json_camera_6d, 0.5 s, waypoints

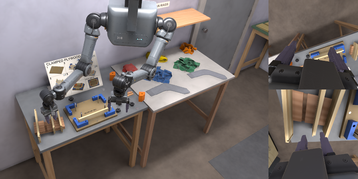R -547 199 1703, -7 76 64, 74 -39 55, 38. L -97 118 1563, -9 77 64, -100 -6 -6, 94. Base. Camera 1420, 8 -76 -64
{"right": {"position": [-0.547, 0.199, 1.703], "rotation": [-0.671, -0.515, 0.534, 0.738, -0.391, 0.550], "gripper": 0.038}, "left": {"position": [-0.097, 0.118, 1.563], "rotation": [0.006, 0.640, -0.768, -0.996, -0.064, -0.061], "gripper": 0.094}, "base": [0.000, 0.000, 0.000]}

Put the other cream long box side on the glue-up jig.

{"right": {"position": [-0.630, 0.234, 1.677], "rotation": [-0.375, -0.618, 0.691, 0.923, -0.180, 0.340], "gripper": 0.038}, "left": {"position": [-0.097, 0.118, 1.563], "rotation": [0.006, 0.641, -0.768, -0.996, -0.064, -0.061], "gripper": 0.094}, "base": [0.000, 0.000, 0.000]}
